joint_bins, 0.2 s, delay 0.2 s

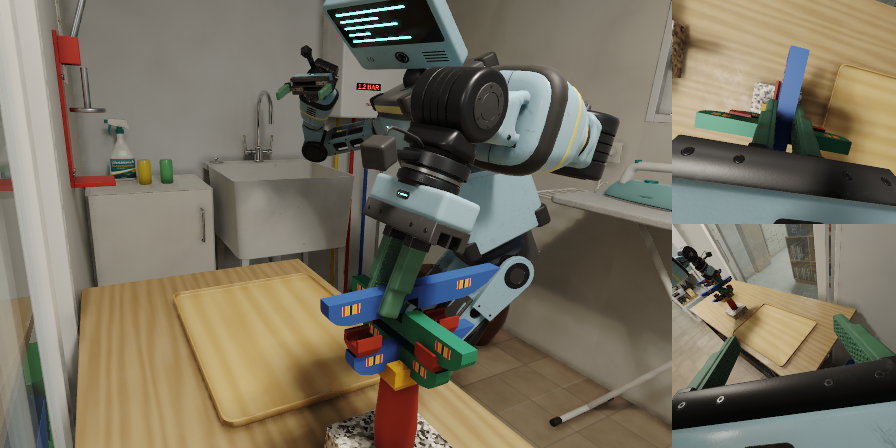R joints 93 35 -26 134 -101 74 24, 421 -56 1193, 41 85 -33, 90 -44 -4, 110. L joints 107 95 -69 68 -90 79 -7, 392 777 986, 33 11 -94, 34 -94 1, 17. Torso joints 391. Base. Camera 507 1177 1179, -15 -95 -27, -99 15 4

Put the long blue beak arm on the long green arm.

128 128 128 128 128 128 128 255 126 129 126 130 130 125 129 0 128 128 128 128
